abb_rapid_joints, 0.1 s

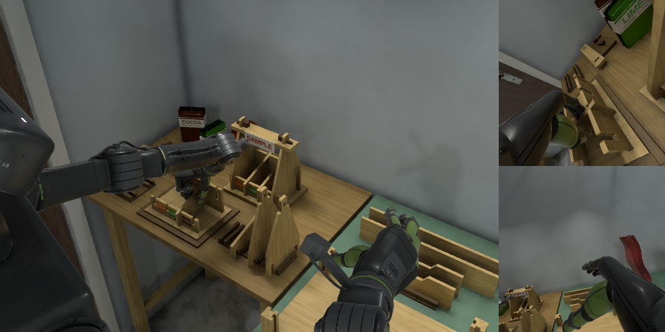R joints 24 58 1 129 -114 53 -117, 474 -209 446, 36 76 -55, 92 -18 35, 96, tips 15 -12 123, 21 106 124, 4 106 125, -13 107 122, -28 104 102. L joints 64 20 -63 21 31 -94 104, 549 436 63, -19 -3 -98, 26 -97 -2, 17, tips 15 -31 125, 24 -62 125, 7 -63 125, -10 -40 63, -22 -40 57. Torso joints 470. Base. Camera 5 -589 1027, 47 65 -60, 79 -61 -4
T_ROB_R: MoveAbsJ [24.1,57.9,0.8,129.2,-113.6,53.4,-116.6], vmax, fine, tool0;
T_ROB_R: g_MoveTo 96.0;
T_ROB_R: Set_thumb [14.9,-11.9,123.1];
T_ROB_R: Set_index [21.1,105.6,124.2];
T_ROB_R: Set_middle [3.9,106.2,125.3];
T_ROB_R: Set_ring [-12.6,106.7,121.6];
T_ROB_R: Set_little [-28.1,104.4,102.2];
T_ROB_L: MoveAbsJ [64.5,20.4,-63.0,21.3,30.8,-93.9,103.7], vmax, fine, tool0;
T_ROB_L: g_MoveTo 16.7;
T_ROB_L: Set_thumb [15.5,-30.8,124.6];
T_ROB_L: Set_index [23.6,-62.3,125.1];
T_ROB_L: Set_middle [6.6,-62.8,124.8];
T_ROB_L: Set_ring [-10.3,-40.3,63.2];
T_ROB_L: Set_little [-22.0,-39.6,57.4];
Set_torso [470.4];
Set_base [0.0,0.0,0.0];

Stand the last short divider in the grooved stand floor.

T_ROB_L: MoveAbsJ [65.0,22.3,-62.6,25.4,30.7,-96.9,103.9], vmax, fine, tool0;
T_ROB_L: g_MoveTo 16.3;
T_ROB_L: Set_thumb [15.5,-30.1,123.9];
T_ROB_L: Set_index [23.6,-62.2,125.1];
T_ROB_L: Set_middle [6.6,-61.9,124.8];
T_ROB_L: Set_ring [-10.3,-40.3,65.2];
T_ROB_L: Set_little [-21.9,-40.0,57.6];
